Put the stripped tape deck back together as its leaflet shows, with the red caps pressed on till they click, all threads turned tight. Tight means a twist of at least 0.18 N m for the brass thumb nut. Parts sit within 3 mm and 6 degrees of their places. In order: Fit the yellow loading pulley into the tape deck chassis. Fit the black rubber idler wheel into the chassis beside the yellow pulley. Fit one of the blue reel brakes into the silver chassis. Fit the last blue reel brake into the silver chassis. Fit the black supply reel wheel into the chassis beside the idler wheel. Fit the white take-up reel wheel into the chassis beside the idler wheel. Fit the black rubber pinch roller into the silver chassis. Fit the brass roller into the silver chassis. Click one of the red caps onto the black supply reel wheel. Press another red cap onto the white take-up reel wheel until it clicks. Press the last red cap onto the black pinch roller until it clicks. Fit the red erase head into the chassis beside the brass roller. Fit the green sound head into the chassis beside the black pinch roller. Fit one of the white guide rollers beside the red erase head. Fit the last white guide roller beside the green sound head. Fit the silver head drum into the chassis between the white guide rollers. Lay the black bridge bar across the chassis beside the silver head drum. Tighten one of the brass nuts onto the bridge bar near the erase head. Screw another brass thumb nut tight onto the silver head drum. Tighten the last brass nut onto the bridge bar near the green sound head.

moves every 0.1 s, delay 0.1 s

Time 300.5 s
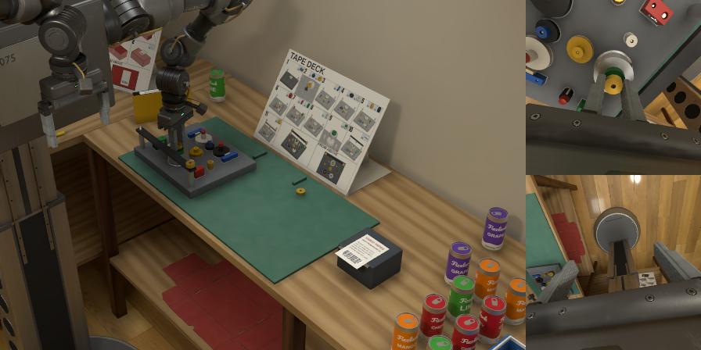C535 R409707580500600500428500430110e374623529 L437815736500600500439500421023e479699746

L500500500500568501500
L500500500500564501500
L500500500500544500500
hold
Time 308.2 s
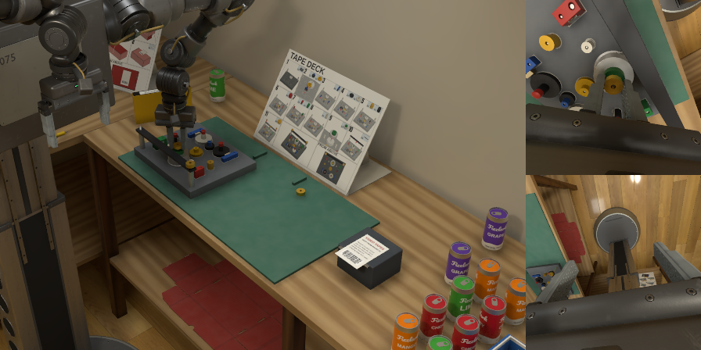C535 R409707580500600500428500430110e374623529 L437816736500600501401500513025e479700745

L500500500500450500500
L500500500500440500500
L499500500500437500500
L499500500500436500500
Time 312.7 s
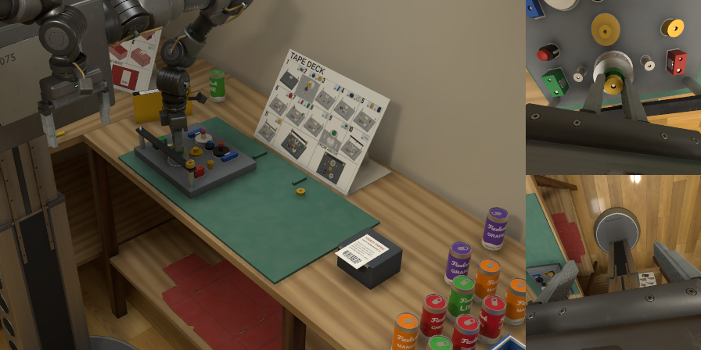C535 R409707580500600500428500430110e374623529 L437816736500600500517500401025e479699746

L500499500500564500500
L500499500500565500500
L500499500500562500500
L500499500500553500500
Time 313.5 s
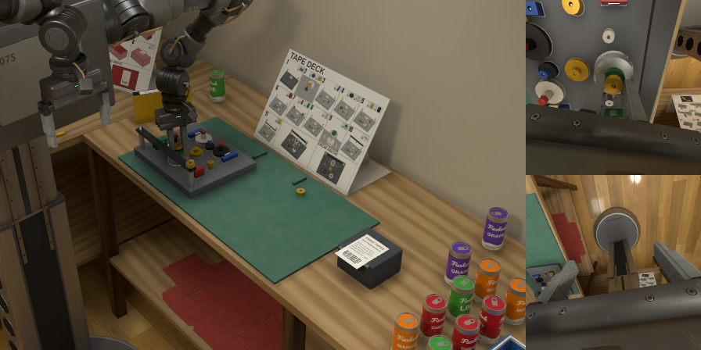C535 R409707580500600500428500430110e374623529 L437816736500600500410500457025e479699746

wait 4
L500498500
hold
hold
L500498500500512500500
L500498500500523500500
L500498500500531500500
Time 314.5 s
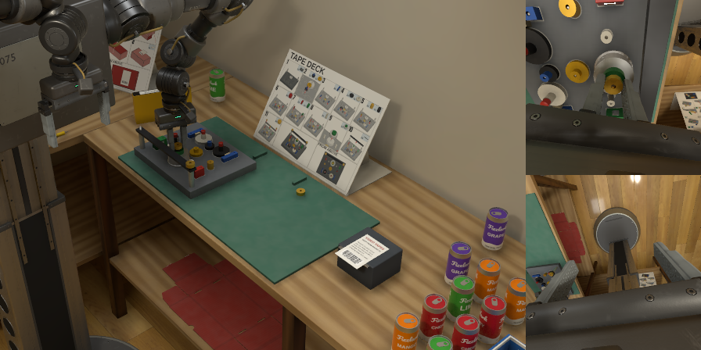C535 R409707580500600500428500430110e374623529 L437816736500600500408500460025e479699746

L500498500500530500500
L500499500500521500500
L500499499500510500500
hold
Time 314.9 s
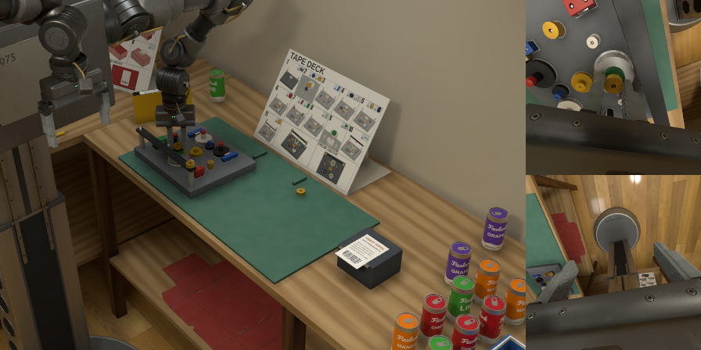C535 R409707580500600500428500430110e374623529 L437816737500600500400500496025e479699746

hold
hold
hold
L500499499500494500510
L500499499500485500500
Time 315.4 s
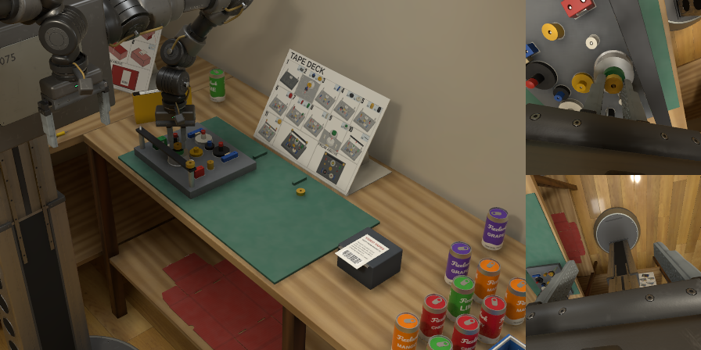C535 R409707580500600500428500430110e374623529 L437816737500600500400500498024e479699746

L500499499500469500500
L500499500500456500500
L500500501500448500500
L500500501500445500500
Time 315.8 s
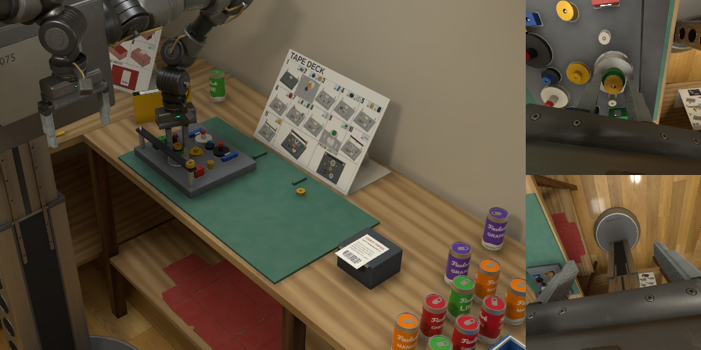C535 R409707580500600500428500430110e374623529 L437815736500600500410500457034e479699746

L499500500500444500500
L499500500500444500500
L499500500500444500500
L500500500500448500500e502502498
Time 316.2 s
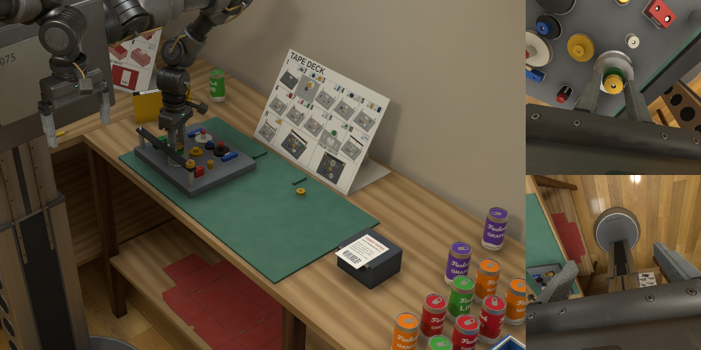C535 R409707580500600500428500430110e374623529 L437816736500600500461500408034e479699746

L500499500500465500500
L501500500501484500500
L500499500501496500500
hold
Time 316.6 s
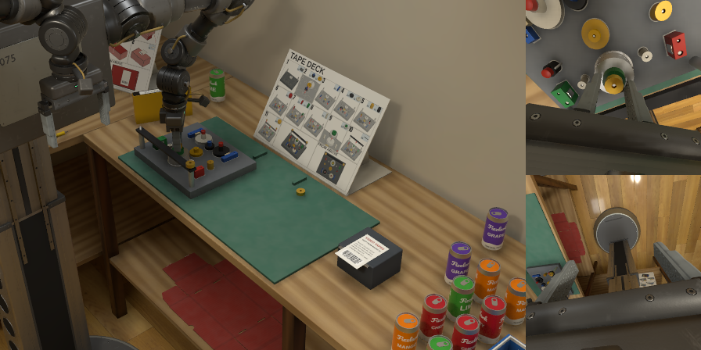C535 R409707580500600500428500430110e374623529 L437816737500600500501500400034e479699745

hold
L499500500500501500466
L499500500500503500500
L500500500500509500500
L500500500500514500500
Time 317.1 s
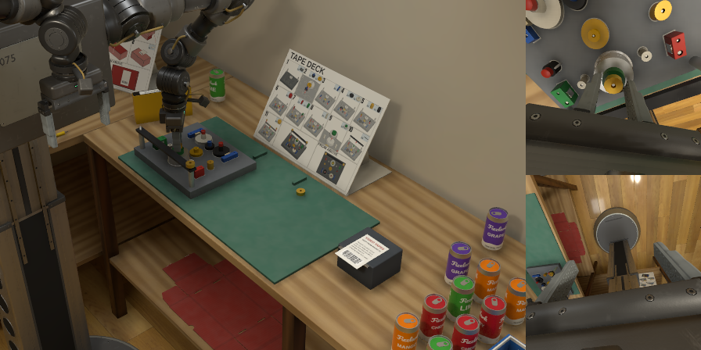C535 R409707580500600500428500430110e374623529 L437815736500600500500500400030e479699746

L500500500500514500500
L500500500500511500500
L500500500500510500500
L500500500500511500500
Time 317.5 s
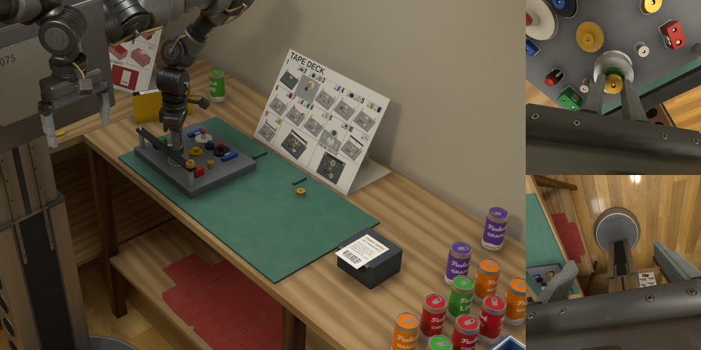C535 R409707580500600500428500430110e374623529 L437815736500600500484500401024e479699746

L500500500500512500500
L500500500500512500500
L500500500500500500500
hold
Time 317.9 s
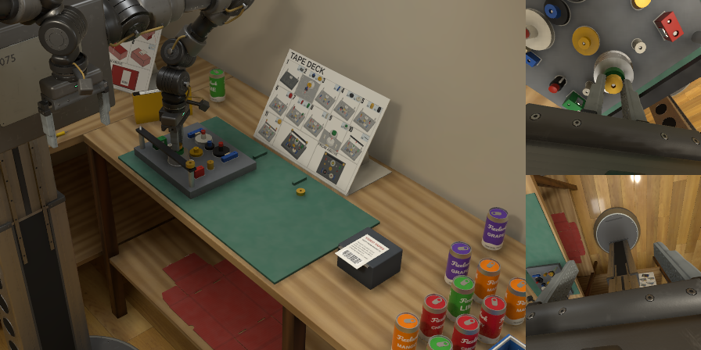C535 R409707580500600500428500430110e374623529 L437815736500600500471500404024e479699746

hold
hold
hold
L500500500500499500514
hold
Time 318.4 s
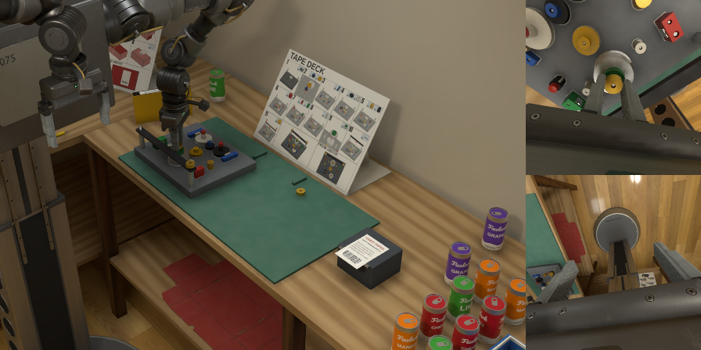C535 R409707580500600500428500430110e374623529 L437815736500600500474500404023e479699746

hold
hold
hold
L501493499500499500500
L503484498500497500500
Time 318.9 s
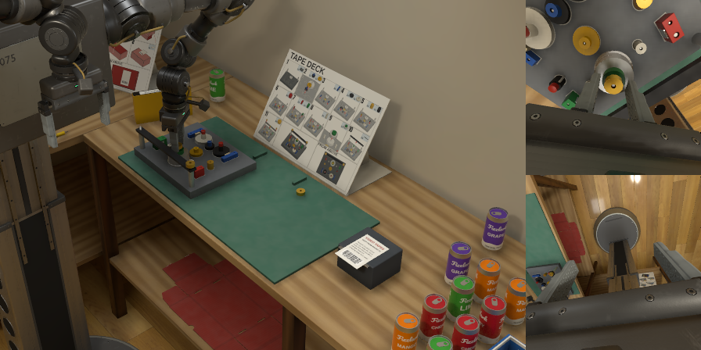C535 R409707580500600500428500430110e374623529 L437816736500600500474500403037e479699746

L518480494500487499500
L538484486500473499500
L558492479500460500500
L568499476500453500500
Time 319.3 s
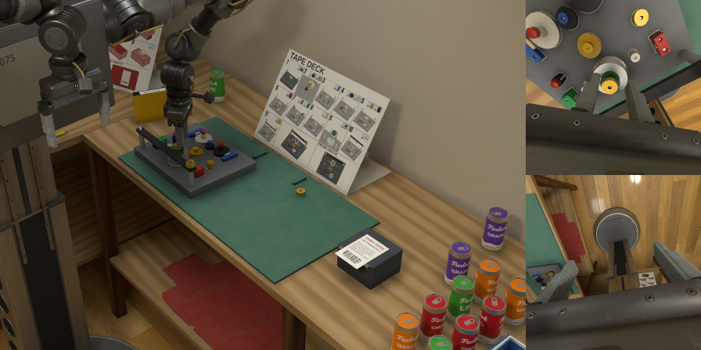C535 R409707580500600500428500430110e374623529 L443810734501600500490500401037e483692743

L572504476500450500500
L573507476500450500500
L573509476500449500500
L572511476500449500500
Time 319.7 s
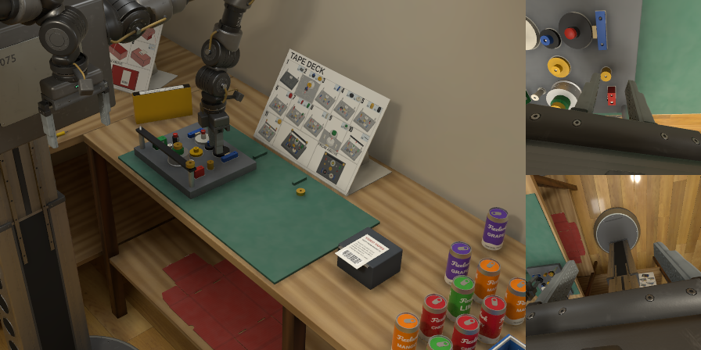C535 R410707579500600500428500430110e374623529 L466810726501600500542500409037e489682738

L570513475500450500500
L570514475500450500500
L570516475500451500500
L569519476500451500500
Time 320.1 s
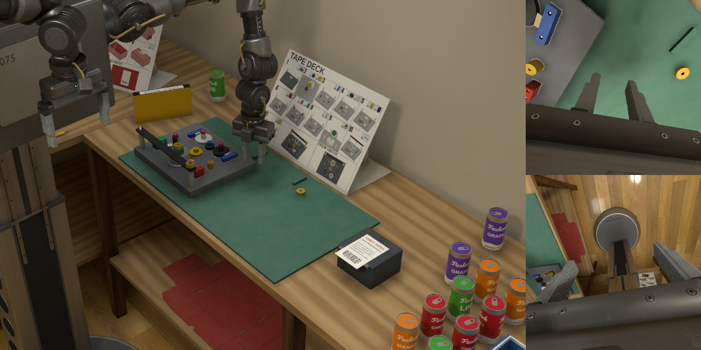C535 R409707580500600500428500430110e374623529 L493815717501600500589499454037e489687738

L563521478500455500500
L554522481501461500500
L538521486501472500500
L522520491501484500500
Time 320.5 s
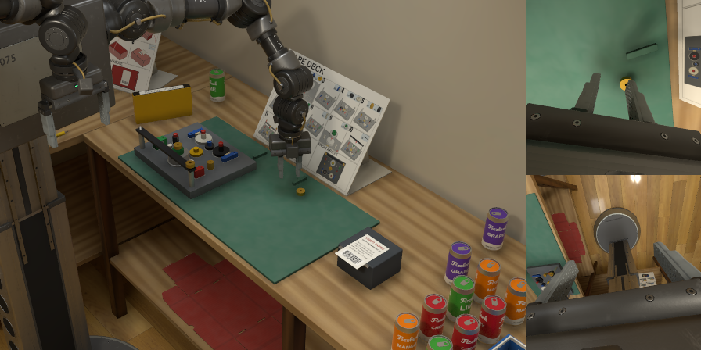C535 R409707580500600500428500430110e374623529 L520823707500600500598500519037e489706734

L509515497501493500500
hold
hold
hold
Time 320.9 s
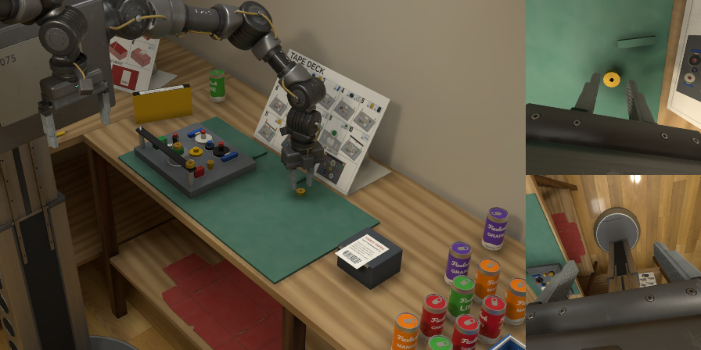C535 R410707580500600500428500430110e374623529 L526828705499600500594500534037e489716729

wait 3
L500500500
hold
L500501500
hold
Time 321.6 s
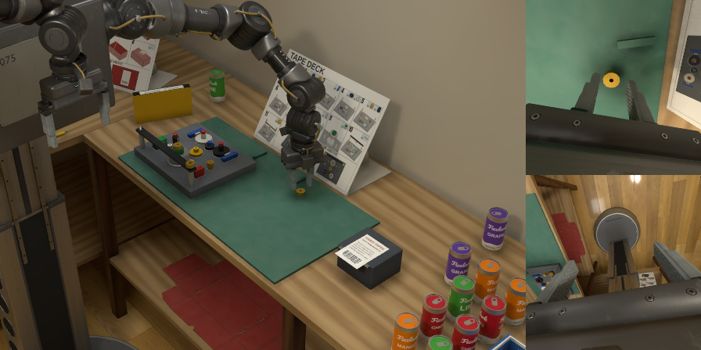C535 R409707580500600500428500430110e374623529 L526829705500600500594500534037e489716729

L500500500
hold
L500501500
L499507498
L499512497499501500500
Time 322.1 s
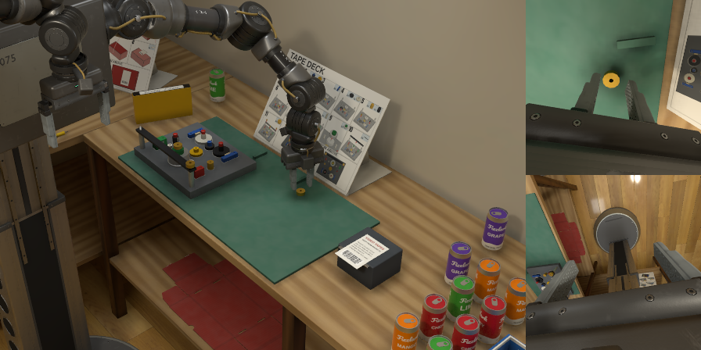C535 R409707580500600500428500430110e374623529 L527829705500600501594500534037e489716729

L499514497
L500511499
L500506499
hold
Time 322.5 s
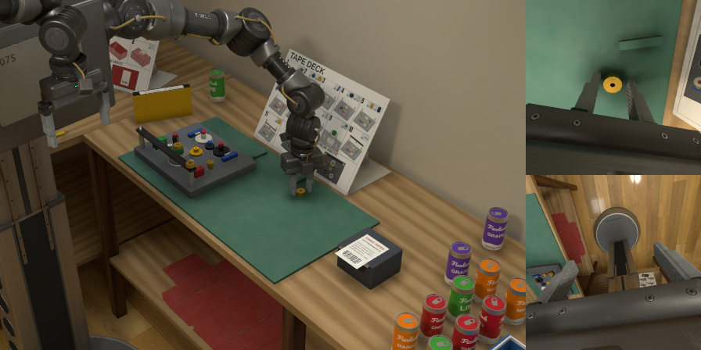C535 R409707580500600500428500430110e374623529 L526833704500600500594500533037e489720727

hold
hold
L500500500
L500500500500500500463
hold
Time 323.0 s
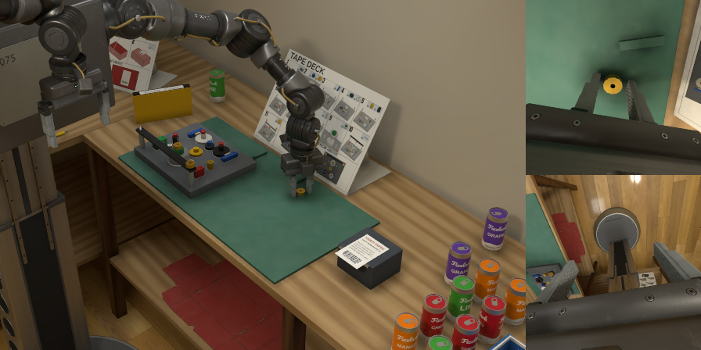C535 R409707580500600500428500430110e374623529 L526834704500600500594500533037e489721727

hold
hold
L498497501500499499500
L493488503500497500500
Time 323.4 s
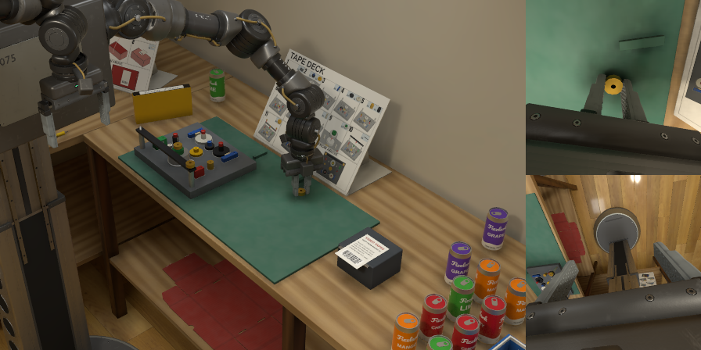C535 R409707580500600500428500430110e374623529 L526834704500600500594500533024e489721727

L484479508501493500500
L466473515500484500500
L447472523500476500500
L435473526499471500500
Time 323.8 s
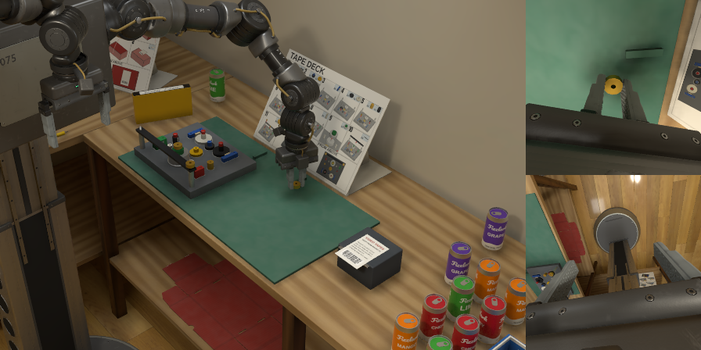C535 R410707580500600500428500430110e374624529 L523829706500600500592499539024e488712733

L430475528499469501500
L429478528499467501500
L430480529500467501500
L430481529500467500500
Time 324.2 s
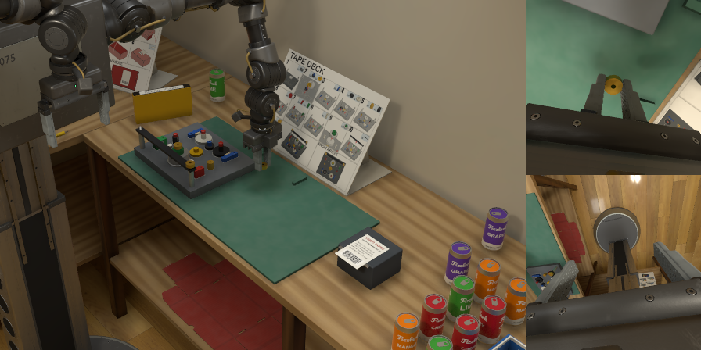C535 R409707580500600500428500430110e374624529 L496818717501600500568499574024e489690738

L429482529499468500500
L429483530499468500500
L430484530500468500500
L430485530500467500500
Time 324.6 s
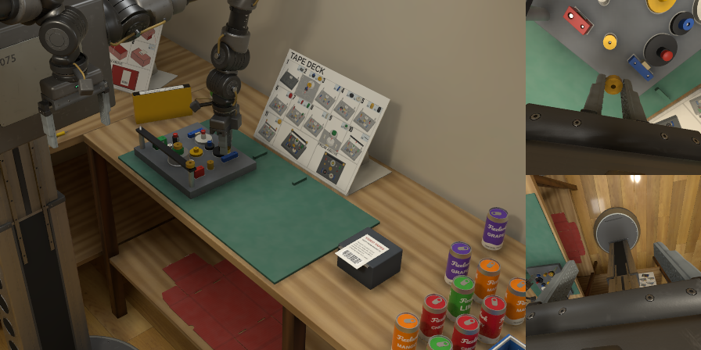C535 R409707580500600500428500430110e374624529 L470812728500600500531500595024e490682737

L429486529500467500500
L429487529500467500500
L430488529500468499500
L430490529500468499500
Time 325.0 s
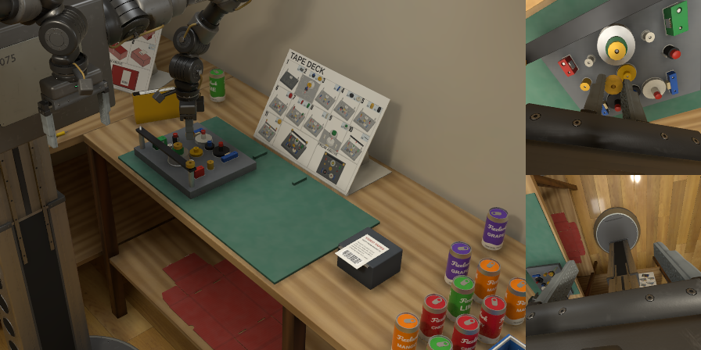C535 R409707580500600500428500430110e374624529 L446807738500600500494500600024e485689742

L431493529500469499500
L437496525500471499500
L448500521500476499500
L465506514500484500500
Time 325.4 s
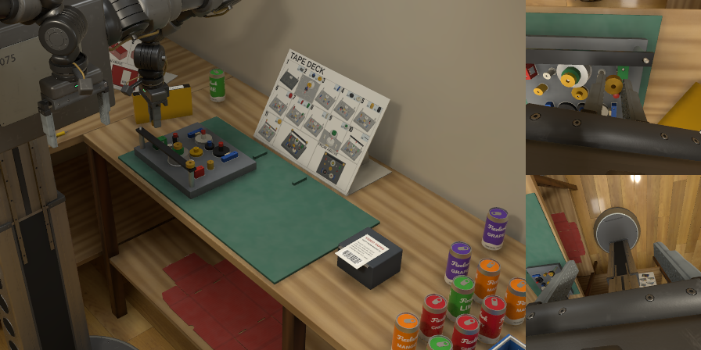C535 R409707580500600500428500430110e374624529 L417803750500600500450500586024e469701753

L481510508500491500500
L493509503
hold
hold
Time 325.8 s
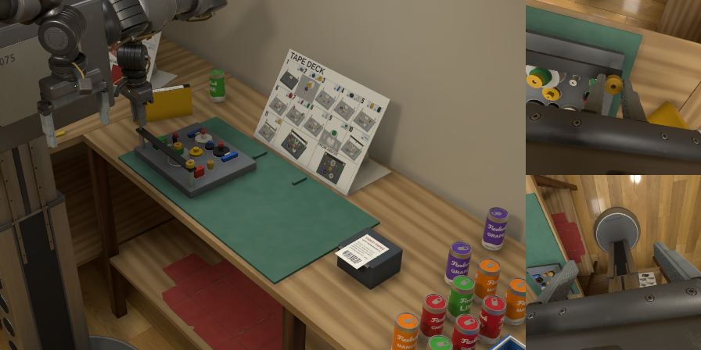C535 R409707580500600500428500430110e374624529 L407806754501600500436500577024e460707756

hold
hold
hold
L500501499
L500503499
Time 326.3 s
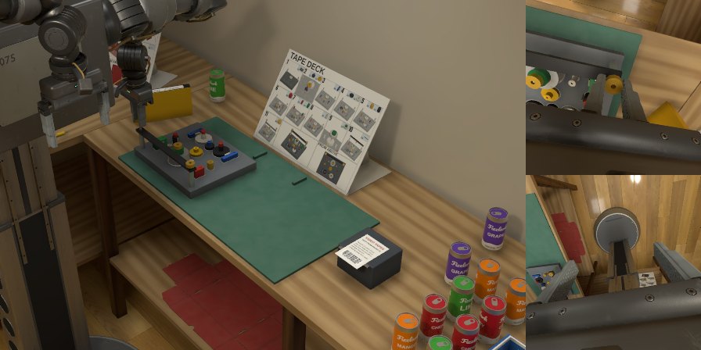C535 R409707580500600500428500430110e374623529 L407806754500600500437500577024e460707756

L500505500
L500506500
L500506500
hold
